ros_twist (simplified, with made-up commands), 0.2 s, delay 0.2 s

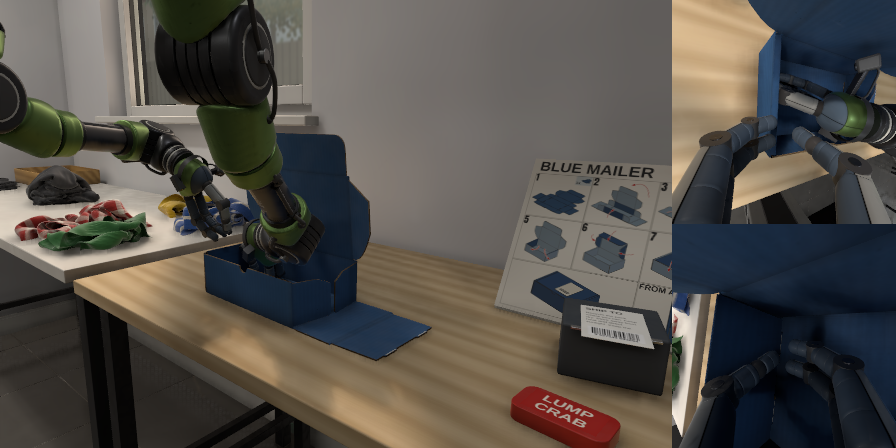R 495 154 25, 35 61 -71, 22 -79 -57, 7, tips 0 -13 145, 12 14 147, -12 8 145. L 427 184 121, 25 -41 -88, 0 -90 43, 17, tips 0 18 145, 12 -16 146, -12 -16 146. Base. Camera -72 -618 330, 70 68 -21, 70 -72 1

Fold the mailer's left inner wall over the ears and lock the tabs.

right_twist: {linear: {x: 0.000, y: 0.000, z: 0.000}, angular: {x: 0.00, y: 0.00, z: 0.00}}
right_gripper: {position: 0.047}
right_thumb: {thumb_x: 0.000, thumb_y: -0.006, thumb_z: 0.002}
right_index: {index_x: 0.000, index_y: 0.000, index_z: 0.000}
right_middle: {middle_x: 0.000, middle_y: 0.000, middle_z: 0.000}
left_twist: {linear: {x: -0.006, y: -0.018, z: 0.011}, angular: {x: -0.60, y: 0.27, z: 0.10}}
left_gripper: {position: 0.019}
left_thumb: {thumb_x: 0.000, thumb_y: 0.000, thumb_z: 0.000}
left_index: {index_x: 0.000, index_y: 0.000, index_z: 0.000}
left_middle: {middle_x: 0.000, middle_y: 0.000, middle_z: 0.000}
cmd_vel: {linear: {x: 0.000, y: 0.000}, angular: {z: 0.00}}
